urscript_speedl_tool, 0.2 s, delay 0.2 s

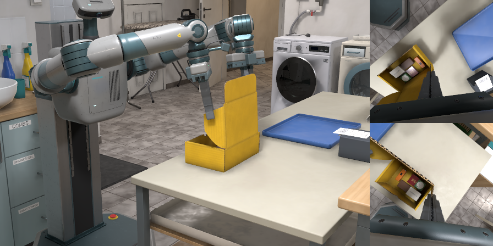R 77 386 1435, 20 98 -6, -14 -4 -99, 2. L 226 387 1637, 12 98 -17, 90 -4 43, 2. Base. Camera 570, 0 28 96, 100 0 0

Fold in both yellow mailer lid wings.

speedl(in_tool([0.006, -0.033, -0.002, -0.14, 0.01, 0.73]), a=5) # right
rq_move(249) # right
speedl(in_tool([-0.004, -0.031, -0.001, -0.08, 0.04, -0.72]), a=5) # left
rq_move(249) # left
set_base([0.000, 0.000, 0.00])
